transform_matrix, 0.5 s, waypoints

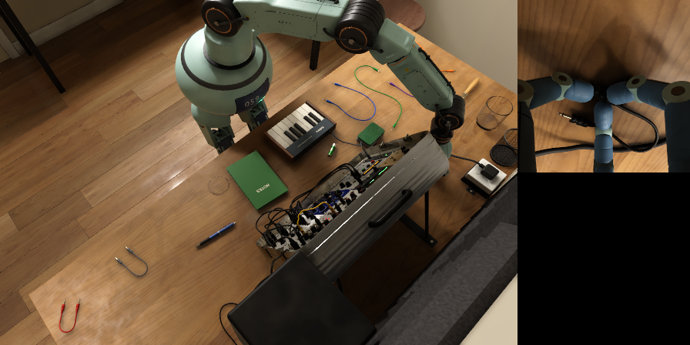R 618 259 2, 13 -2 -99, -98 17 -14, 13, tips 0 -19 131, 10 6 133, -11 6 133. Base. Camera 765 -545 1099, -39 31 -87, 66 75 -3
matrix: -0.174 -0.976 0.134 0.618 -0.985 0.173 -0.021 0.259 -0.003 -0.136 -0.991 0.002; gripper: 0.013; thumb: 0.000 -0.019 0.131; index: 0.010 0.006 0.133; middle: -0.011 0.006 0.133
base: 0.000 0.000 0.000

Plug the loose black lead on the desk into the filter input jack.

matrix: -0.175 -0.976 0.132 0.617 -0.985 0.173 -0.021 0.259 -0.002 -0.134 -0.991 0.027; gripper: 0.000; thumb: 0.000 -0.012 0.128; index: -0.001 0.000 0.124; middle: 0.000 0.000 0.125
